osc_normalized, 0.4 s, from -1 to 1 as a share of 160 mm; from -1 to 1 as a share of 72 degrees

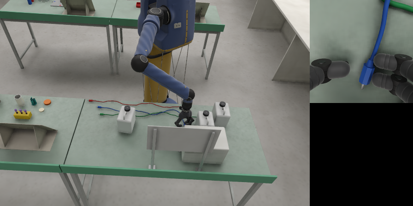R 730 -377 9, 5 -1 -100, 21 98 0, 31, tips 0 -27 158, 15 26 160, -15 26 160. Base. Camera 1556 -1356 1577, -54 43 -73, 58 81 5

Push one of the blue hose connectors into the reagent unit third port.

[-0.019, -0.008, -0.030, -0.003, -0.009, 0.051, 0.59, 0.000, 0.000, 0.000, 0.000, 0.000, 0.000, 0.000, 0.000, 0.000, 0.000, 0.000, 0.000]
